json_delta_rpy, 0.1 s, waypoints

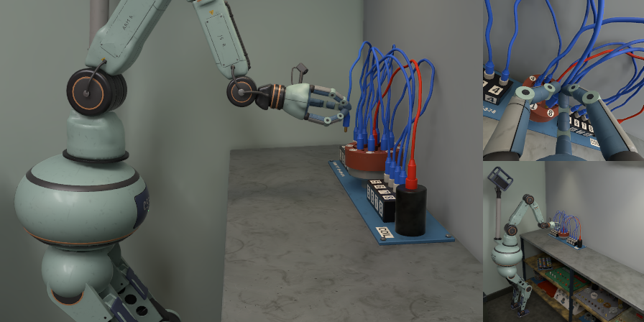R 582 -73 207, 98 -5 -21, -3 -100 9, 1, tips 0 -14 146, 3 3 147, -6 4 142. Base. Camera 331 -1387 432, 0 97 -25, 100 -1 -5

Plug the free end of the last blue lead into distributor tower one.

{"arm": {"position": {"x": 8.3, "y": 4.2, "z": -4.7}, "rotation": {"roll": 1.5, "pitch": -2.0, "yaw": 0.3}, "grip": 0.08, "thumb": {"thumb_x": 0.0, "thumb_y": 19.0, "thumb_z": -10.0}, "index": {"index_x": -23.0, "index_y": -15.0, "index_z": -19.0}, "middle": {"middle_x": 13.8, "middle_y": -7.9, "middle_z": -9.1}}, "base": {"forward": 0.0, "left": 0.3, "turn_left": 0.0}}
